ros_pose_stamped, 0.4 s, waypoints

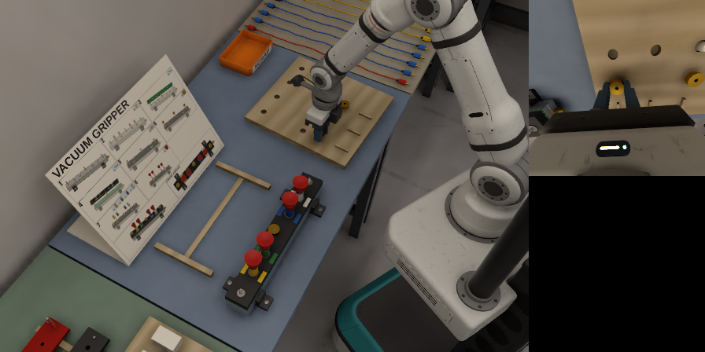R 490 136 40, 0 0 -100, 40 -91 0, 24. Base. Camera -238 788 1177, 49 -32 -81, -54 -84 0
pose: {position: {x: 0.4904, y: 0.1357, z: 0.0402}, orientation: {x: -0.978, y: -0.207, z: 0.002, w: 0.000}}
gripper: {position: 0.0240}
base: {forward: 0.0000, left: 0.0000, turn_left: 0.000}

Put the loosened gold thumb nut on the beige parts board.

pose: {position: {x: 0.4901, y: 0.1368, z: 0.0318}, orientation: {x: -0.978, y: -0.208, z: 0.001, w: 0.000}}
gripper: {position: 0.0000}
